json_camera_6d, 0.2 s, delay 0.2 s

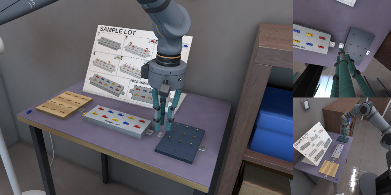R 49 83 675, -4 88 47, 82 -24 51, 22. Base. Camera 441, 4 -89 -46
{"arm": {"position": [0.049, 0.083, 0.675], "rotation": [-0.565, -0.407, 0.718, 0.824, -0.237, 0.515], "gripper": 0.022}, "base": [0.000, 0.000, 0.000]}

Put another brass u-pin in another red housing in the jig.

{"arm": {"position": [0.071, 0.097, 0.665], "rotation": [-0.565, -0.404, 0.720, 0.824, -0.239, 0.513], "gripper": 0.022}, "base": [0.000, 0.000, 0.000]}
